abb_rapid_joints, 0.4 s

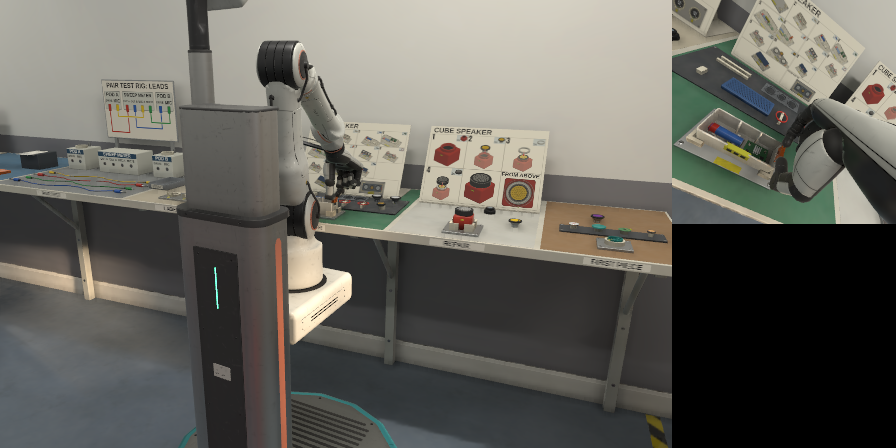R joints -13 -13 135 -15 24 12, 516 120 59, 2 6 -100, 100 6 2, 11, tips 24 42 155, 25 86 158, 9 63 94, -14 59 85, -30 58 76. Torso joints 350. Base. Camera -1022 -699 493, 85 45 -29, 47 -88 0
MoveAbsJ [-13.2,-13.5,134.6,-15.2,24.0,12.1], vmax, fine, tool0;
g_MoveTo 11.3;
Set_thumb [24.4,41.8,154.7];
Set_index [25.2,86.1,157.5];
Set_middle [9.0,62.8,94.5];
Set_ring [-13.9,59.4,84.5];
Set_little [-30.2,57.9,76.4];
Set_torso [350.3];
Set_base [0.0,0.0,0.0];

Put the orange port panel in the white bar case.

MoveAbsJ [-13.1,-13.1,134.9,-15.3,23.1,12.6], vmax, fine, tool0;
g_MoveTo 0.0;
Set_thumb [24.6,46.1,153.3];
Set_index [25.4,81.7,155.9];
Set_middle [9.0,62.8,94.6];
Set_ring [-14.0,59.3,84.5];
Set_little [-29.9,58.0,76.0];
Set_base [0.0,0.1,0.0];
